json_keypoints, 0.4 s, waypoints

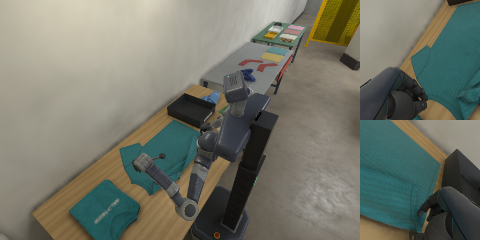R 320 -226 827, 4 0 -100, 100 0 4, 17, tips 15 24 124, 15 69 126, 7 44 74, -10 40 66, -21 39 59. L 361 418 1042, 0 0 -100, -87 50 0, 0, tips 15 -44 124, 22 -54 126, 4 -51 125, -12 -51 122, -27 -53 109. Base. Camera -201 867 1987, 44 -63 -64, -82 -57 0
{"right": {"points": [314.9, -226.2, 947.1, 301.4, -226.0, 826.4, 338.4, -226.0, 828.0], "thumb": [14.6, 24.4, 124.4], "index": [15.1, 69.0, 125.7], "middle": [6.6, 43.9, 73.9], "ring": [-9.6, 40.3, 65.9], "little": [-21.2, 39.3, 59.5]}, "left": {"points": [361.1, 418.6, 1161.9, 352.1, 423.3, 1041.9, 369.4, 413.3, 1041.9], "thumb": [14.8, -44.1, 124.0], "index": [21.6, -53.7, 125.7], "middle": [3.6, -50.9, 125.4], "ring": [-12.2, -51.1, 121.9], "little": [-27.2, -53.3, 109.4]}, "base": [0.0, 0.0, 0.000]}

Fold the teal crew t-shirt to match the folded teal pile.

{"right": {"points": [321.2, -224.2, 969.2, 298.7, -225.1, 849.1, 344.4, -224.6, 849.3], "thumb": [15.6, 18.7, 124.4], "index": [15.1, 74.9, 125.7], "middle": [6.5, 43.9, 73.8], "little": [-21.0, 39.3, 59.6]}, "left": {"points": [360.8, 418.6, 1161.5, 351.8, 423.3, 1041.5, 369.1, 413.3, 1041.5], "thumb": [15.6, -46.4, 123.1], "index": [21.2, -51.5, 124.8], "middle": [3.7, -50.1, 125.1], "ring": [-12.2, -51.0, 121.9], "little": [-28.0, -53.8, 109.4]}, "base": [0.1, 0.0, 0.000]}
